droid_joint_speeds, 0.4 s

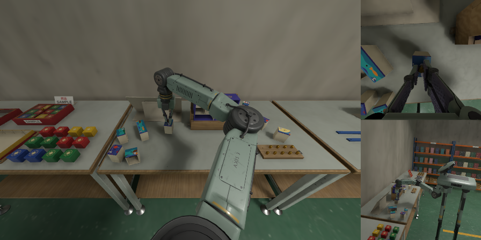R joints 25 101 -80 88 98 -98 -122, 755 190 130, 5 1 -100, 11 -99 0, 11. Torso joints 618. Base. Head 11 39. Camera 240 17 559, 76 15 -63, 20 -98 0

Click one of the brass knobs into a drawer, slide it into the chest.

[1.05, -0.10, 0.18, 1.29, -0.75, 0.53, 1.41, 1.00, 0.000, 0.000, 0.000, 0.000, 0.00, 0.00]
